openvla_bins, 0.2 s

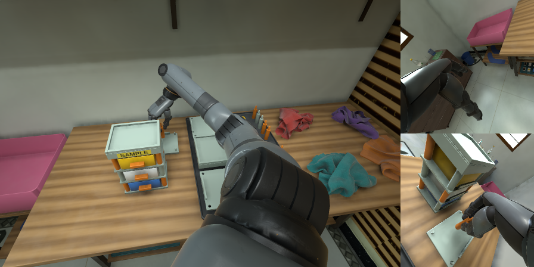R -162 -24 814, -2 74 67, -85 34 -40, 8, tips 17 34 123, 24 57 124, 6 60 124, -14 43 56. L -461 395 177, 0 74 67, 87 33 -36, 96, tips 17 13 122, 29 -106 123, 6 -107 125, -18 -107 121. Base. Head -61 42. Camera 655, 0 -74 -67

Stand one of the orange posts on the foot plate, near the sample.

96 146 118 129 121 120 0 128 128 128 128 128 128 128 128 128 128 128 128 128 128 128 128 128 128 255 128 128 128 128 128 128 128 128 128 128 128 128 128 128 128 128 128
